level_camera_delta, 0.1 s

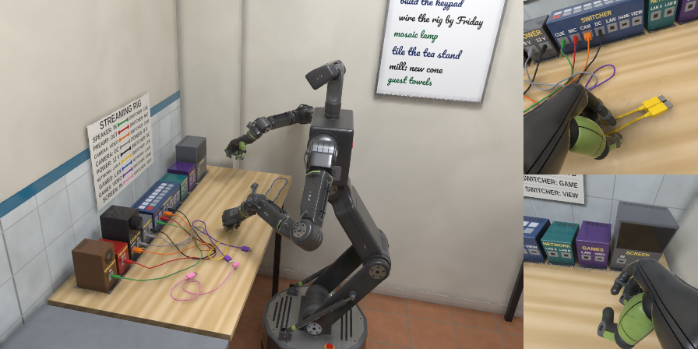R -105 868 2048, -21 88 -43, -88 2 47, 10, tips 17 29 107, 17 65 108, 6 44 74, -10 40 66, -21 39 60. L -83 1004 1657, 4 91 41, 100 -1 -9, 4, tips 15 -33 124, 16 -60 125, 6 -44 75, -10 -40 66, -22 -39 60. Base. Camera 1826, 2 42 91, 100 -4 0

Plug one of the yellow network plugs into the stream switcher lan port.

R500500500500500500499t500501500i500500500m500500500r500500500l500500500 L501507503500500500501t500500500i500499500m500500500r501500500l500500500 B500500500
